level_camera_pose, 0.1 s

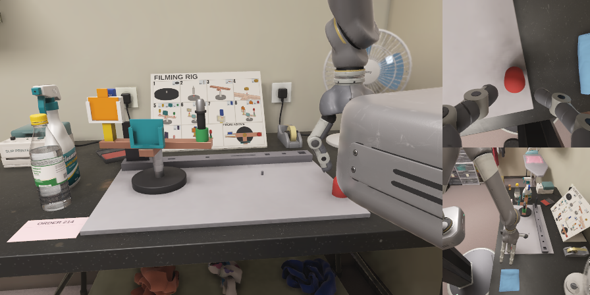R 271 238 623, 4 100 -1, 98 -4 -18, 48, tips 0 -37 176, 30 122 159, 0 35 178, -30 124 157. Camera 330, -1 30 95, 100 2 0
R568560406504600499598496482048t500500500i500500500m500500500r500500500

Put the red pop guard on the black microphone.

R568561406504600499598496482045t500502499i500503497m500497499
